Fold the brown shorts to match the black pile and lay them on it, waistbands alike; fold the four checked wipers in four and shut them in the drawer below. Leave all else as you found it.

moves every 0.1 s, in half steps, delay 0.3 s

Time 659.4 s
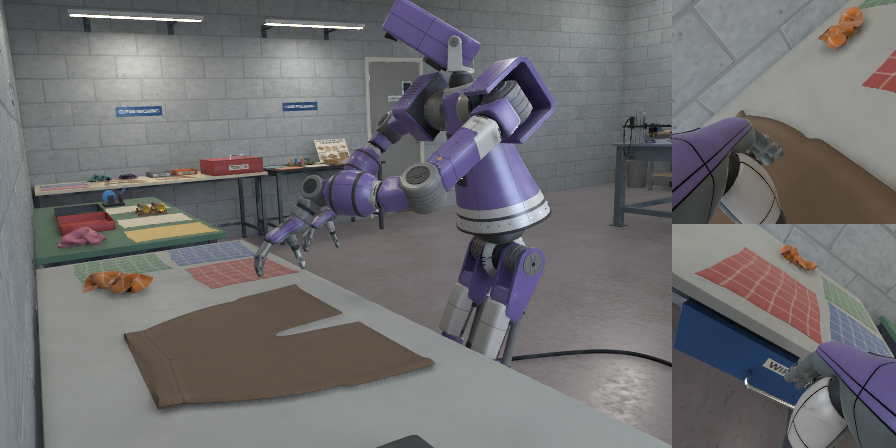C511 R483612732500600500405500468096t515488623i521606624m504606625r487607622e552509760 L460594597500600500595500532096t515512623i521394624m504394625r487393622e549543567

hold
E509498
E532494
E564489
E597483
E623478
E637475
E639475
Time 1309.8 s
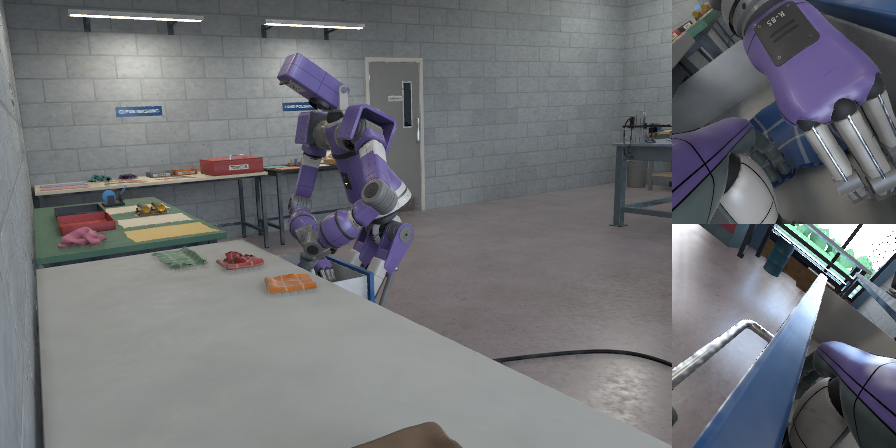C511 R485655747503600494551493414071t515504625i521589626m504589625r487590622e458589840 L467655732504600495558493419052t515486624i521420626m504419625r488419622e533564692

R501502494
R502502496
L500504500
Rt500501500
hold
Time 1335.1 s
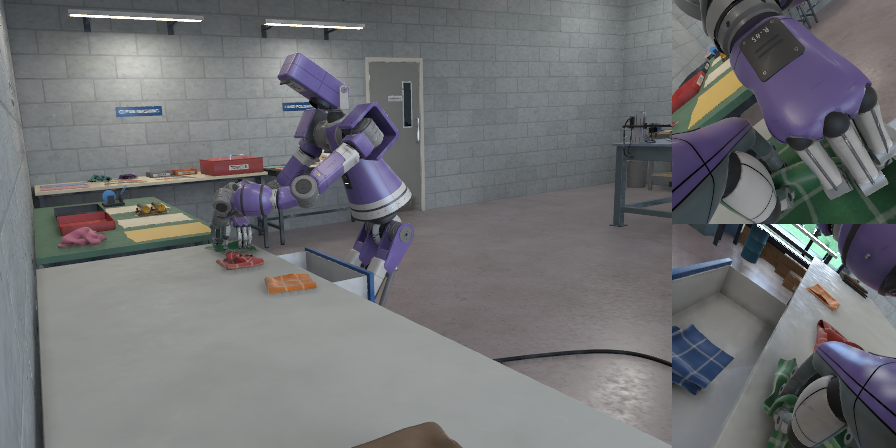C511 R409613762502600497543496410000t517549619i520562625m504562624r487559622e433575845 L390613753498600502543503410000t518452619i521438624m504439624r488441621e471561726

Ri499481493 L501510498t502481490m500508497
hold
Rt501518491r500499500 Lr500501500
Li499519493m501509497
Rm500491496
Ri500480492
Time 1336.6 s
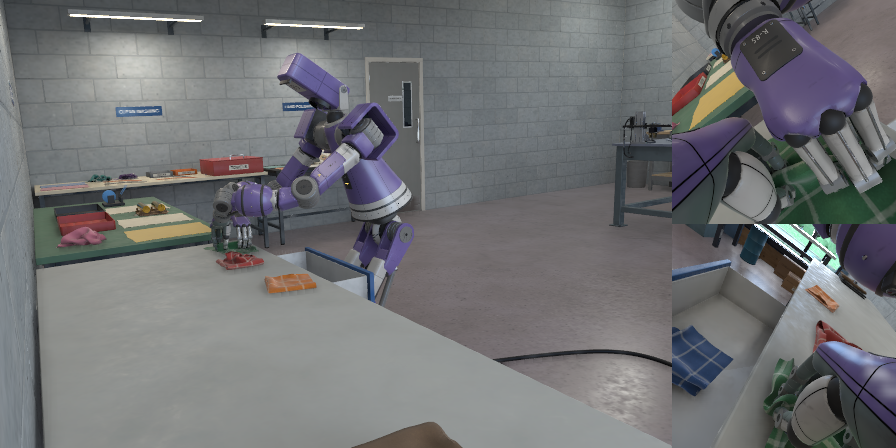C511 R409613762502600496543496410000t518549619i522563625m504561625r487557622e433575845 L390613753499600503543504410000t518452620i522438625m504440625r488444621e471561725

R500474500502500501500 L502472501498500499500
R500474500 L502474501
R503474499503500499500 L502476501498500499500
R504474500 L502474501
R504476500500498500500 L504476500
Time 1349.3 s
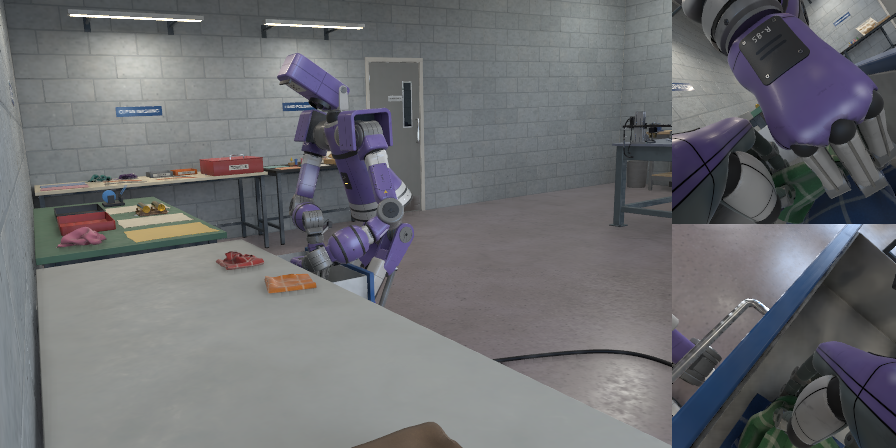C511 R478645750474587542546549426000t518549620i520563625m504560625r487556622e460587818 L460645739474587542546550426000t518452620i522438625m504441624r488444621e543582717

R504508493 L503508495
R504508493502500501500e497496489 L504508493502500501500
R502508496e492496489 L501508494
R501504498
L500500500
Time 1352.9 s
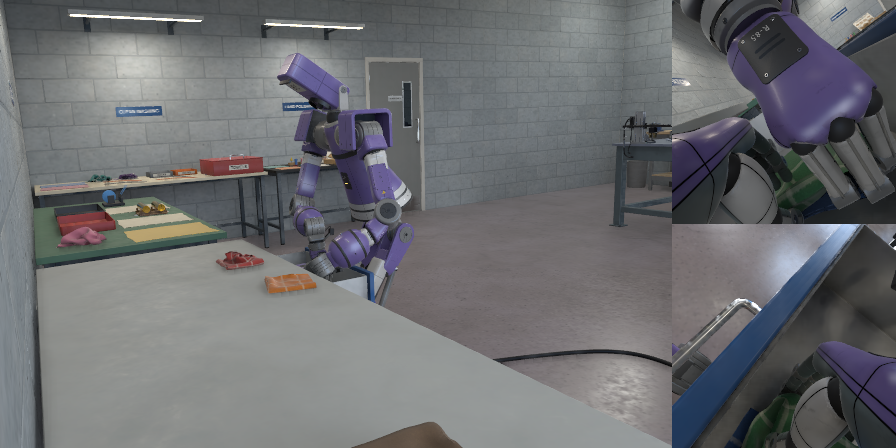C511 R480651747476588540546547425028t515525624i521568625m504569625r487569621e461587815 L462651736475588540546547425028t515475624i521431625m504431625r488431622e541583716

R506496489495500497500 L507498492495500497500
R505496491495500497500 L507496492495502497500
R505498491495500497500 L505496491495500497500
R505498491495500497500 L503496490
R506496489e493496496 L505496491496500498500
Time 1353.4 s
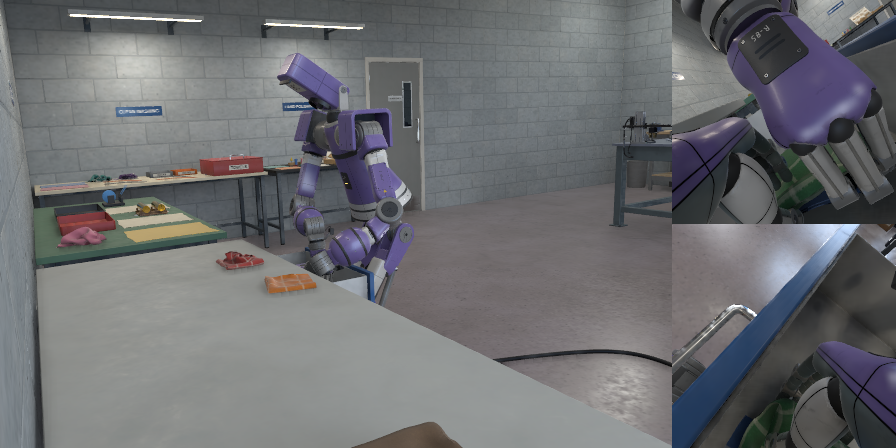C511 R481650744478590536547543423028t515525624i521568625m504569625r487569621e462587815 L463650734478591536547542423028t515475624i521431625m504431625r488431622e543581714

R505496491496500498500e491496495 L505496491496500498500
R503496490495500497500e495496497 L505496491497500496500
R505496491e496498498 L503494490497500496500
R505494491496500498500e495498497 L503494490496500498500
R505494491496500498500e495498497 L505496491496500498500
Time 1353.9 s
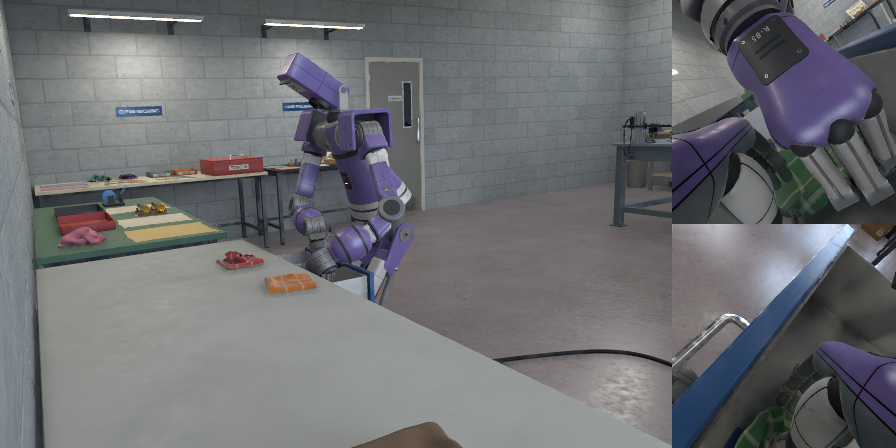C511 R482649742480592533548538421028t515525624i521568625m504569625r487569621e461587815 L465649731480592533549539422028t515475624i521431625m504431625r488431622e544580713

R503494490496500498500e495496497 L505496491496500498500
R505496491496500498500e495498497 L504494493496500498500
R504494493495500497500 L504492493495500497500
R503492495495500497500 L502492492495500497500
R501492494496500498500 L501492494496500498500
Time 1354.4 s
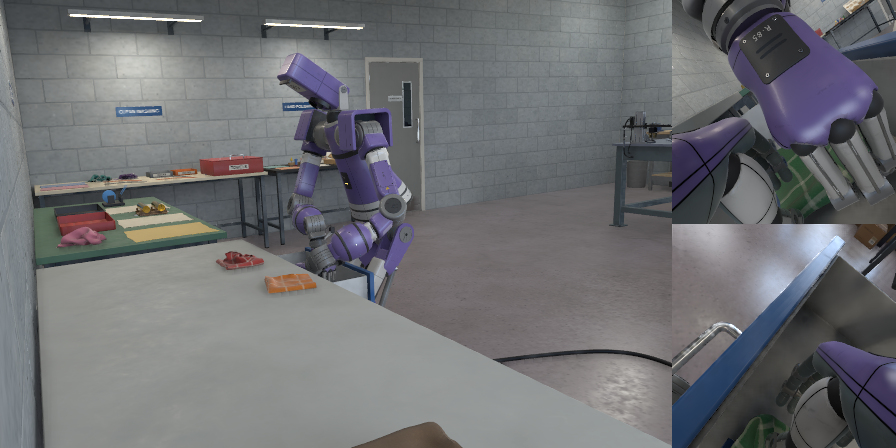C511 R484648739482594530549535420028t515525624i521568625m504569625r487569621e459586814 L466648728482594530549535420028t515475624i521431625m504431625r488431622e546578711

R501492494496500498500t500499500r500501500 L504492493496500498500t500501500
R502490492495500497500 L504492493495500497500
R503490495 L501490494
R502490496497500496500 L500490496496500498500
R500490496496500495500i500501500 L500490496496500498500i500499500m500499500r500499500
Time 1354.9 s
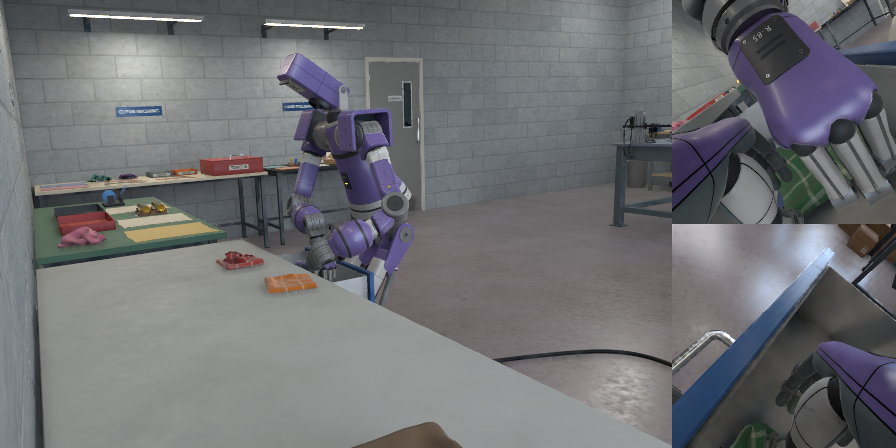C511 R484646737484595525550530419029t515525624i521568625m504569625r487570621e459586814 L467646726484595525550530419029t515475624i521431625m504431625r488431622e547576708

R500490496 L502490496496502498500
R499490497496500498500 L501490498497500496500
R500490496 L499490497496500498500
R499490497496500498500m500501500 L500488496496500498500
R499488497496500498500 L500488496496500498500
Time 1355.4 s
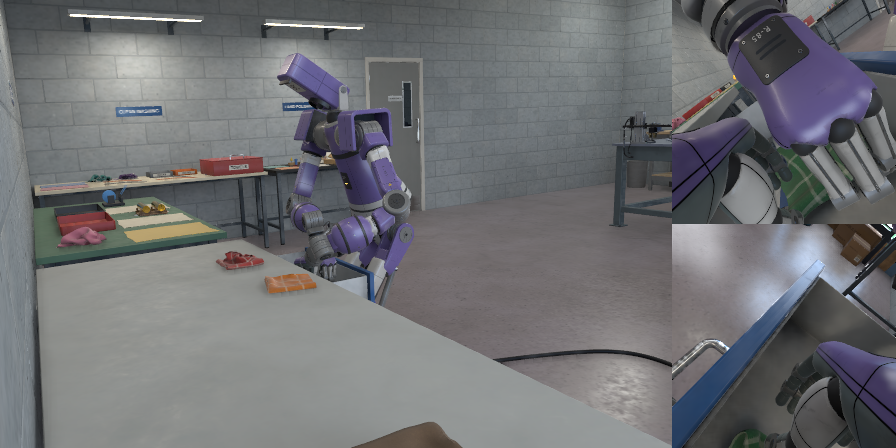C511 R485643736486597522550526418030t515524624i521569625m504569625r487570621e458586815 L467643725487596523550526418030t515476624i521430625m504431625r488430622e548575706

R500490500496500498500 L499490497496500498500
R501488498496500498500 L498490499
R499488497 L498488499496500498500
R498490499498500499500 L498488499
R498490499496500498500 L498488499497500496500
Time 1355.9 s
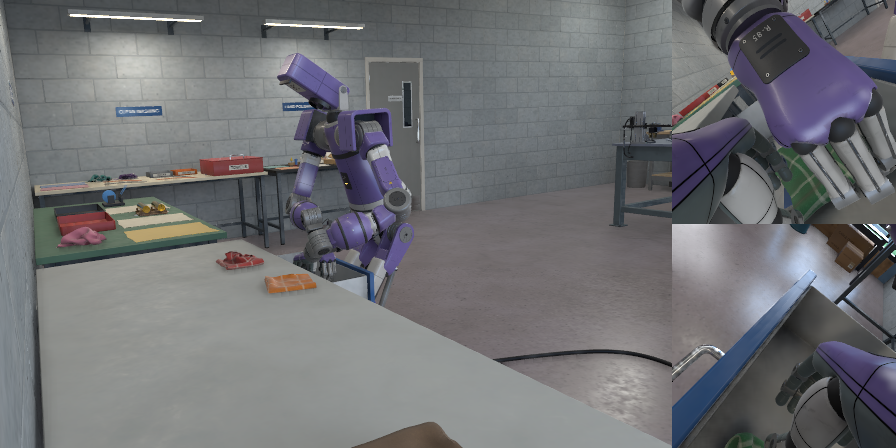C511 R485640735488597519551522417030t515524624i521569625m504570625r487570621e458586816 L467640724488597520551523417030t515476624i521430625m504430625r488430622e549573705

R500492500 L500492500e501500503
R500496500 L500496500
hold
hold
hold
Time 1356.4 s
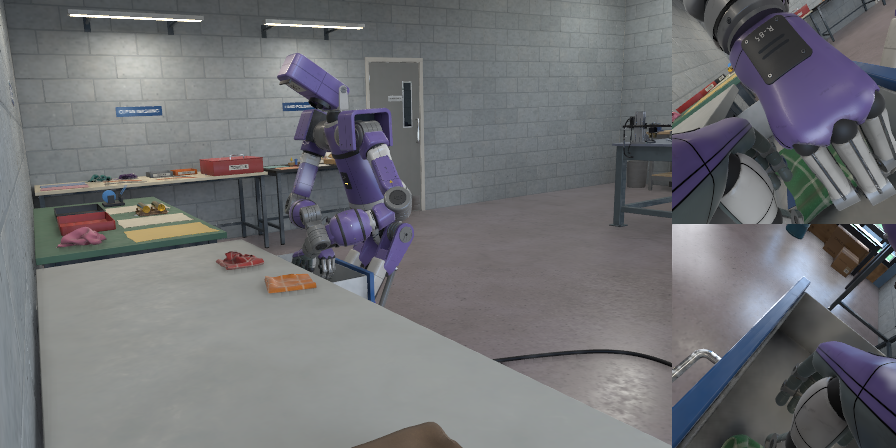C511 R484637735489598517551521417030t515524624i521569625m504570625r487570621e457586817 L467637724490598518551520417030t515476624i521430625m504430625r488430622e549572704

R496488507496500498500t500499500i500501500r500501500 L500486500t500501500i500499500m500499500r500499500
R490476515495500497500t500498500m500501500r500502500 L500470500497500501500t500502500r500498500
R482466524494500494500i500501500 L500456500m500499500
R477458529492500493500t500498500i500502500m500502500r500502500 L498446499498502499500t500502500i500499500m500498500
R473450533489500494500r500501500 L496440498496502498500i500499500
R469450536489502494500t500498500i500502500m500502500r500501500e465492547 L496440498496502498500t500502500i500498500m500498500r500499500
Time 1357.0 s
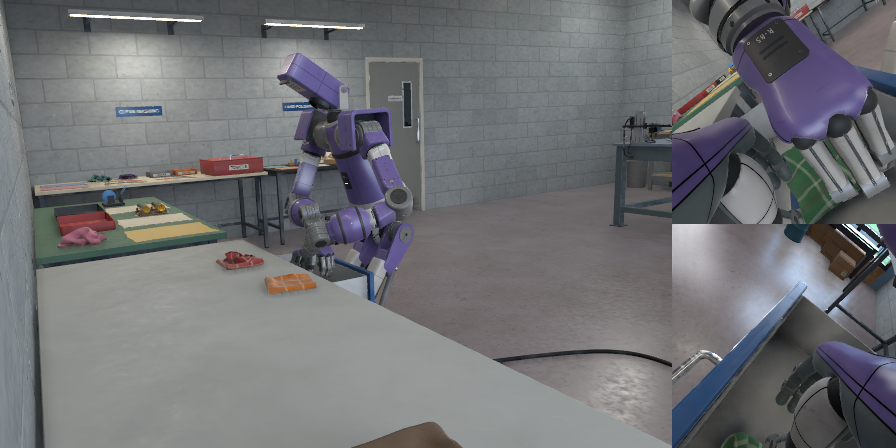C511 R483634737491598515551518416032t515523624i521570625m504570625r487571621e454586821 L467633724490598516551519416032t515477624i521430625m504430625r488429622e551570702

R466452534490502492500 L496442498496502498500
R462456532490500492500i500501500m500501500r500502500 L495448497i500498500m500499500r500498500
R461460529494500494500i500501500m500501500 L491454495
R457462529496502495500t500498500i500501500m500502500 L487458495t500502500i500498500m500499500r500498500
R452462526495502497500i500501500r500501500 L482460492498500499500i500499500m500499500
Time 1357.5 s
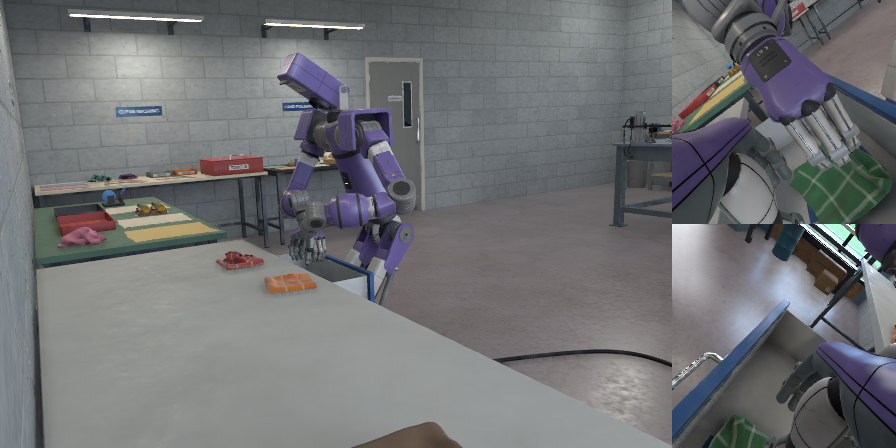C511 R475621746497600505551506414037t515521624i521573625m504573625r487573622e446584835 L466617723491599513550516415037t515479624i521427625m504427625r488427622e552564696

R445462525495500497500i500502500r500501500 L478458490i500499500m500498500r500498500
R444464524496500498500m500501500r500501500 L474460490t501501500
R443466521497502496500t501498500i500502500m500501500r500502500 L472464489500502500500t501502500i500498500m500498500
R438468521495502497500m500501500e465472531 L468466487
R437470520495500497500t500498500i500501500m500502500r500502500e468470530 L466470488t500502500i500498500m500498500r500499500
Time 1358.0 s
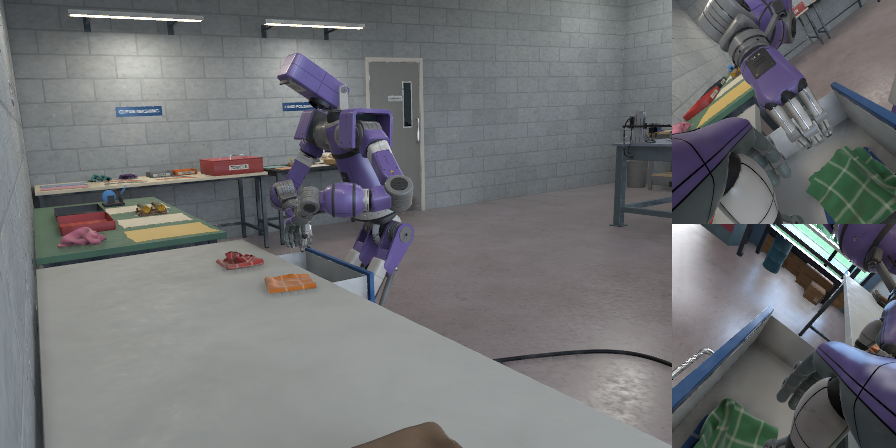C511 R462610753500600499551499414041t514519624i521575625m504575625r487575622e438579844 L461605721492599512550515415040t514481624i521425625m504425626r487424622e547561693

R436472517496500495500i500501500e475472525 L464474487
R437476515496500495500t500498500i500501500r500501500e479474522 L462476486498500499500t500502500i500499500r500498500
R437480515496502498500i500501500m500501500r500501500 L463482484
R438482514496502498500i500501500 L464486487500502500500i500499500m500499500
R438482514496500498500 L462488486500502500500
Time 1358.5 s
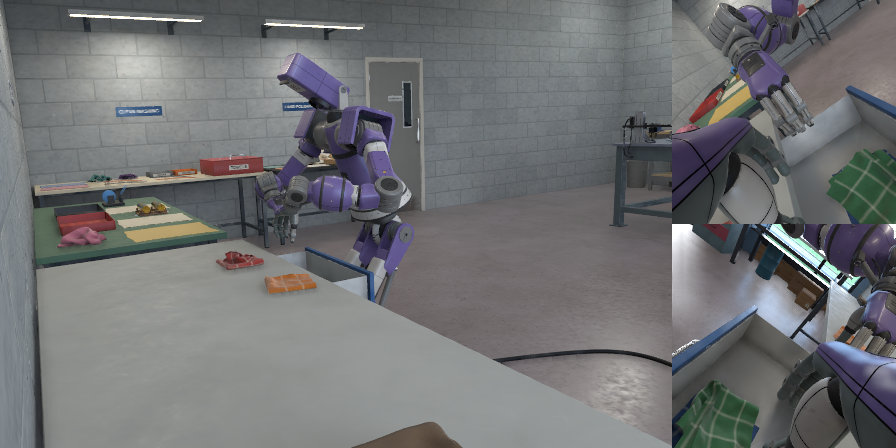C511 R445602758504600495550493414045t515517624i521577625m504577625r487577622e431572852 L452597718492599512549515414045t515483624i521423625m504423626r487423622e536562691

R437484511t500499500i500501500m500501500r500501500 L460490485t500501500i500499500r500499500
R435486510498502499500 L459490484
R436486508i500501500r500501500 L457492483i500499500m500499500r500499500
R436486508498500499500 L455494482
R433488509498500499500t500499500i500501500m500501500r500501500 L453494481t500501500i500499500r500499500
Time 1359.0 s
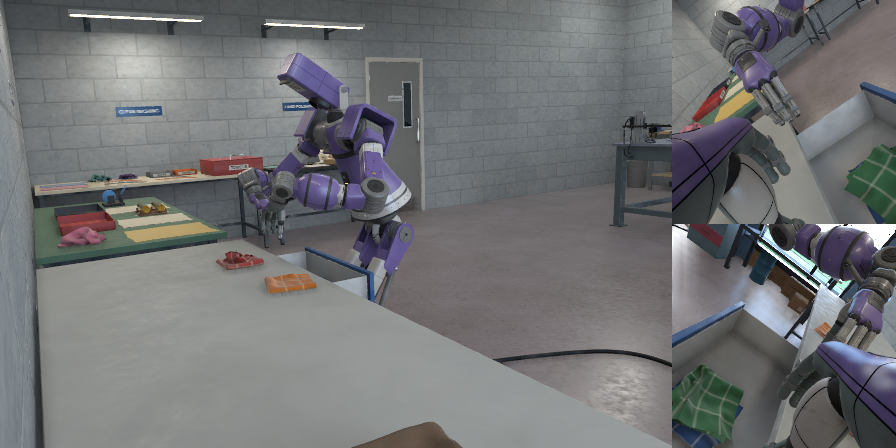C511 R428597761505599491549490414048t515515624i521578625m504578625r487579621e426567855 L442593714493599512549514414048t515485624i521422625m504422626r487421622e524562691

R433490506498502499500 L452494480500502500500
R431488505t500499500i500501500r500501500 L447494480t500501500i500499500r500499500
R432490504498500499500 L445494479
R430492503t500499500i500501500m500501500 L445496479t500501500m500499499r500499500
R434496500498502499500 L447496480
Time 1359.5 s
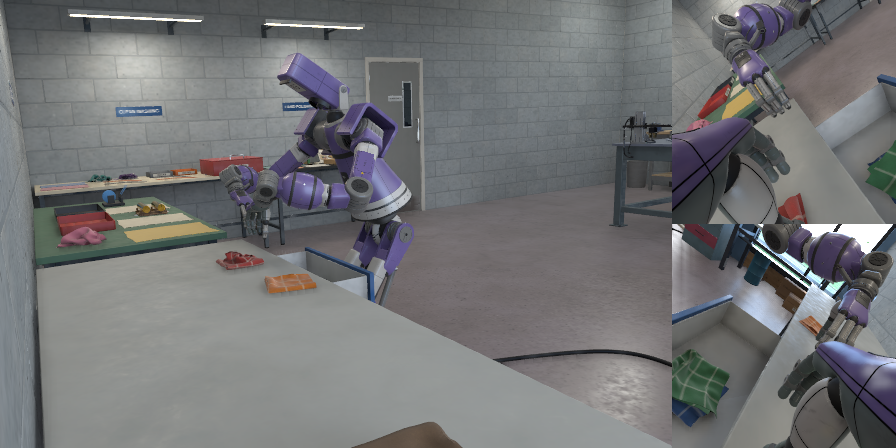C511 R410593764507599490548488413050t515515624i521579625m504579625r487580621e422562853 L429592709493599513548514413049t515486624i521421625m504421626r487420622e510560692

R439496499 L449498481m500499500
R453498499 L460498485497500501500
R464498499499500502500 L470498488
R482500499 L485500494
hold
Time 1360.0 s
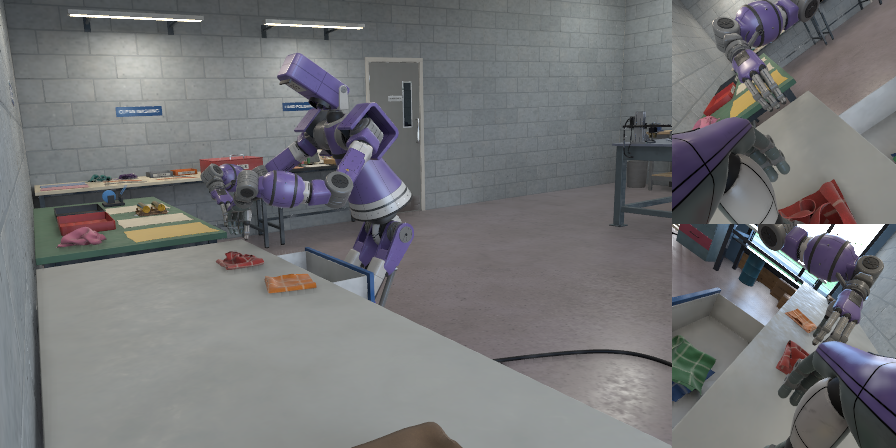C511 R393591764508599488548486413051t515514624i521580625m504580625r487580621e417558846 L415591703493599513548514413051t515486624i521420625m504420625r487419622e495555694

hold
hold
hold
B500504500
B501510500
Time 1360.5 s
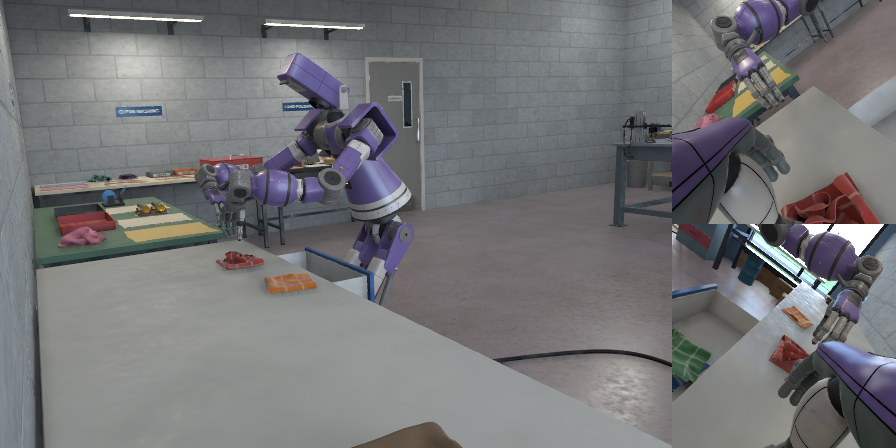C511 R389591764507599488548486413051t515514624i521580625m504580625r487580621e416557845 L412591702493599512547514413051t515486624i521420625m504420625r487419622e493554695

R501500498 B501517500
B502523500
B502528500
B502532500
B502534500
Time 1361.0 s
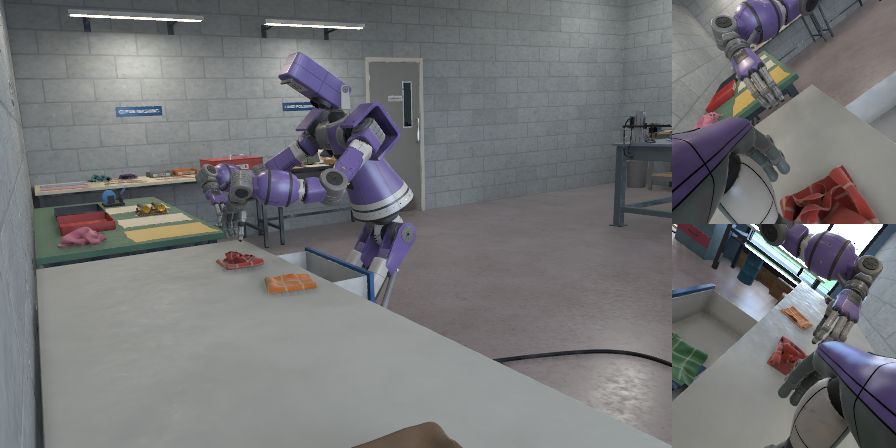C511 R392592758507599488548486413051t515514624i521580625m504580625r487580621e419557839 L415591696493599512548514413051t515486624i521420625m504420625r487419622e495554689

B503533500
B503532500
B502528500
B501524500
B501519500
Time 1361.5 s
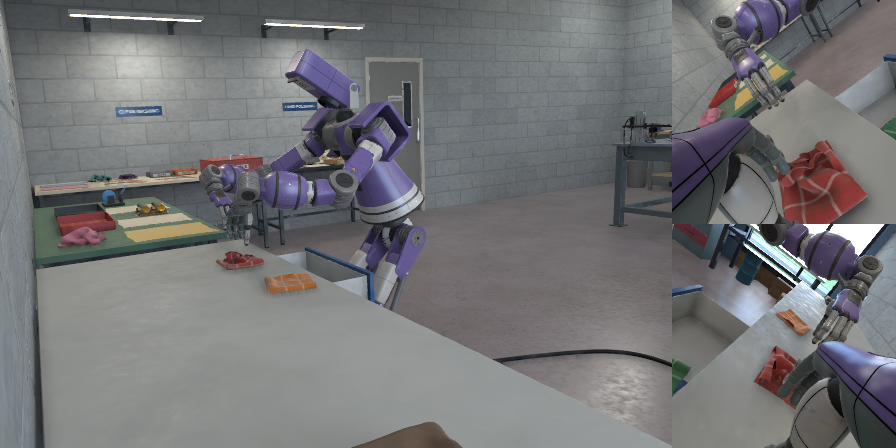C511 R399592741507599488548486413051t515514624i521580625m504580625r487580621e427557823 L422591680493599512548514413051t515486624i521420625m504420625r487419622e503554672

B501512500
hold
hold
hold
hold
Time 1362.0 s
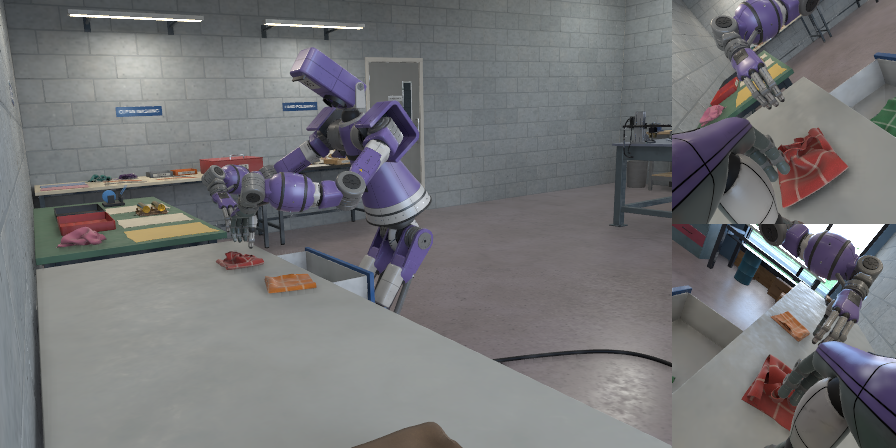C511 R403592733507599488548486413051t515514624i521580625m504580625r487580621e430557815 L426591671493599512548514413051t515486624i521420625m504420625r487419622e507554664

hold
L500502500
R502514501e494504506 L502514501e503504490
R502532501501500498500e489516512 L502532501501500498500e506514481
R500538500e486526513 L502540501e506524476
